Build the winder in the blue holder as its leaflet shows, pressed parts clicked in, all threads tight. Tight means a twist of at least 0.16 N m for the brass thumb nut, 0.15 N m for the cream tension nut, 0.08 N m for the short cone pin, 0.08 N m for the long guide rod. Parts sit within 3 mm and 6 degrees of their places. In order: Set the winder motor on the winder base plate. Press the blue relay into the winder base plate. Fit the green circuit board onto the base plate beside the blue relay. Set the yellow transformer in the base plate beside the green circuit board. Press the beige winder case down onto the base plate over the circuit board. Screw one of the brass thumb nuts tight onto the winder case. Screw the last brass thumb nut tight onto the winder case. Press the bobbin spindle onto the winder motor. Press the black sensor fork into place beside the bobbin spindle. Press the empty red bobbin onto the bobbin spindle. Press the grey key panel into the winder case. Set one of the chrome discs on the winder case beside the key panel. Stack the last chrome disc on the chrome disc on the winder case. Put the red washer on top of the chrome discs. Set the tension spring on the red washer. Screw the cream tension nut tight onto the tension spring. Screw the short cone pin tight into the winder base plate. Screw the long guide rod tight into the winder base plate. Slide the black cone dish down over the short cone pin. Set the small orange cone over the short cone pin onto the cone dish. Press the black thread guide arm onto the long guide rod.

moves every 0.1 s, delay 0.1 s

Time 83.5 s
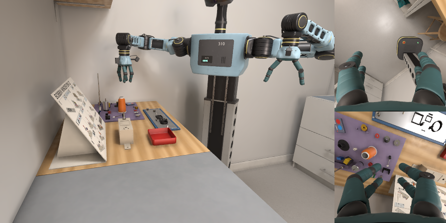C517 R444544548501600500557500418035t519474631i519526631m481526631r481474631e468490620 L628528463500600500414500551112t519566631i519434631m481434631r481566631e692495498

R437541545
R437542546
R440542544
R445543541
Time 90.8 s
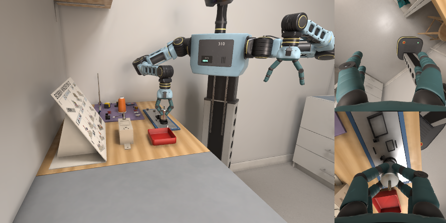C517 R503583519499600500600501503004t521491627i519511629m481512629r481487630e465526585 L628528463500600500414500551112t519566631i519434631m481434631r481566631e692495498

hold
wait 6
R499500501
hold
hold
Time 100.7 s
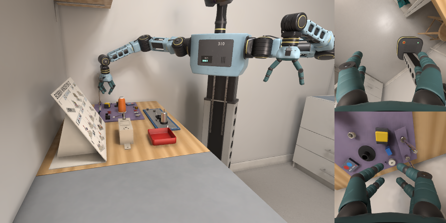C517 R402574608496598521400495508026t518479631i519521631m481522631r481479631e469491622 L627528463500600500414500551112t519566631i519434631m481434631r481566631e692495498

R503528498505500507500
R502524499
R502518500
R501510500
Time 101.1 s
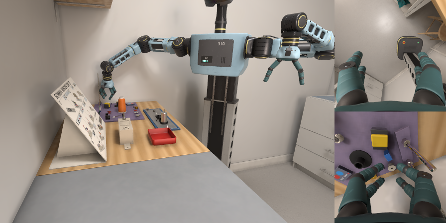C517 R402583607489595528401486508026t518479631i519521631m481522631r481479631e468493621 L627528463500600500414500551112t519566631i519434631m481434631r481566631e692495498

hold
R501501500
hold
hold
hold
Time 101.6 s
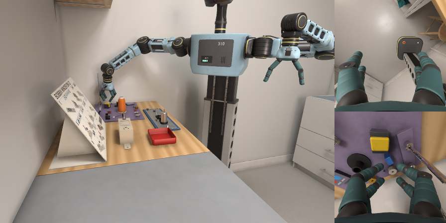C517 R402586607488595528401485508026t518479631i519521631m481522631r481479631e468494620 L627528463500600500414500551112t519566631i519434631m481434631r481566631e692495498

hold
R501504501500499500500
R500509501
R500512501
R500513501
R501512501
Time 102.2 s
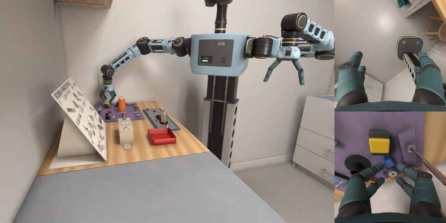C517 R402589607488595528401486507026t518479631i519521631m481522631r481479631e467495619 L627528463500600500414500551112t519566631i519434631m481434631r481566631e692495498

R501510501
R501506501
R501503500
R501501500500500501500
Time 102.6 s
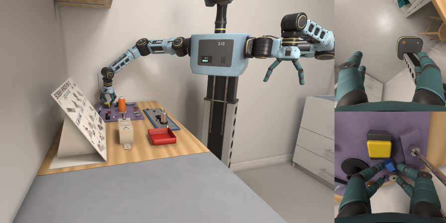C517 R402592607488595528401486507026t518479631i519521631m481522631r481479631e467497618 L627528463500600500414500551112t519566631i519434631m481434631r481566631e692495498

hold
hold
Rt500506500i500494500m500494500r500506500
Ri500490500r500510500
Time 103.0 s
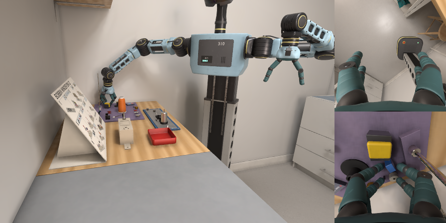C517 R402593607487595528401485507026t518479631i519521631m481521631r481479631e467497618 L627528463500600500414500551112t519566631i519434631m481434631r481566631e692495498

Rt500506500i500495500m500494500r500505500
Rt500506500i500495500m500494500r500505500
Rt500502499i500498499m500498499r500501499
Rt500506497i500489496m500491496r500510496
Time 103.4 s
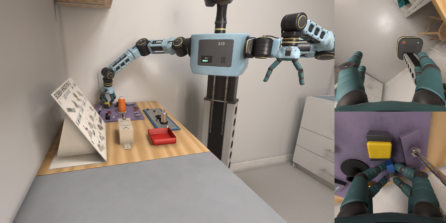C517 R402593607487595528401485507013t518486632i519515631m481514631r481486631e467497618 L627528463500600500414500551112t519566631i519434631m481434631r481566631e692495498

Rt500511494i500481491m500484492r500517492
Rt500514493i500477489m500481490r500520490
Rm500486493r500514493
hold
